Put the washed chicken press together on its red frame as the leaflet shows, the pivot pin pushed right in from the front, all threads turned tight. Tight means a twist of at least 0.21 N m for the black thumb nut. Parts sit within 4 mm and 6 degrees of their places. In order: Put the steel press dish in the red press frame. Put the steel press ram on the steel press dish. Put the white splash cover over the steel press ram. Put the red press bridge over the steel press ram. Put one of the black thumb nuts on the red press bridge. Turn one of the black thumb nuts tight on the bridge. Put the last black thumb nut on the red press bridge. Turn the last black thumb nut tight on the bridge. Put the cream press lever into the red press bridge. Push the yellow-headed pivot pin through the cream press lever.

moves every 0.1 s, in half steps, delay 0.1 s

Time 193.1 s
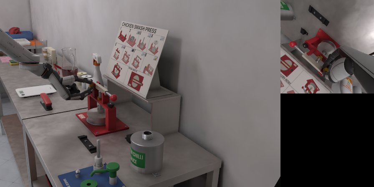C519 R442611591587501549507599485010t520548677i533579678m508580678r486561580l469559572e346520491

Rt501493499i500512500m500511500r500497504l501498504
Ri500514500m501512500r500496505l500498504
Rt501497500i501514501m501511501r500497509l501497508
Ri501510501r500499507
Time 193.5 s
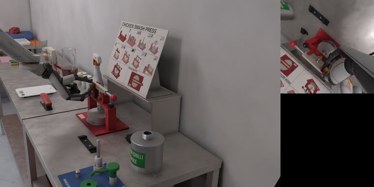C519 R442610591587501549508599485025t521542676i533587677m508589677r486558583l469557575e346520491

Ri501506502m500504502r500500506l500500504
Rr500500503l500500503
Rr500500503
Ri501502501m500501501l501500502
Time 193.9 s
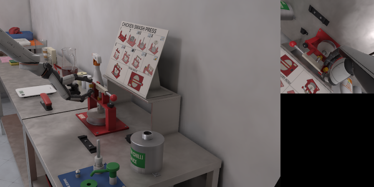C519 R442610591587501549507599485030t521542676i533594678m509593678r486557592l469556583e346520491

Ri501501501m500500501r500500502l501500502
R496498495t500492500i501510501m500509501
R482498486t500489500i500516500m500515501
R467490476i499509499m500510500
R459474473t500495500i499500499m500501499
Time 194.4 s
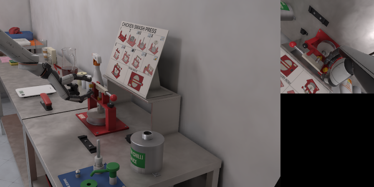C519 R440610590587501549507599485046t521535676i534603679m509602679r486557594l470556585e345520490

R460454475i500496500
R464438475
R469436480m500499500
R474442482m500499500
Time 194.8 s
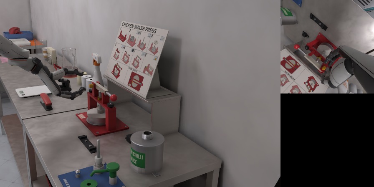C519 R431602585587501549508599485051t521531676i534603678m509603678r486557594l470556585e340518479

R480452487
R486464491
R491478493
hold
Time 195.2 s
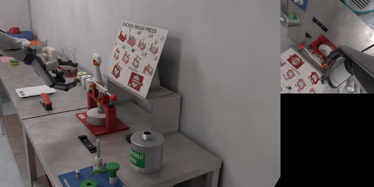C519 R426592582587501549507599485051t521531676i534602678m509602678r486557594l470556585e336517470

hold
R502498499
hold
hold
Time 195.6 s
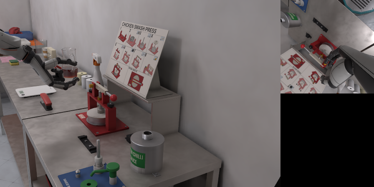C519 R426591581587501549508599485051t521531676i534602678m509602678r486557594l470556585e336518469

hold
hold
hold
hold
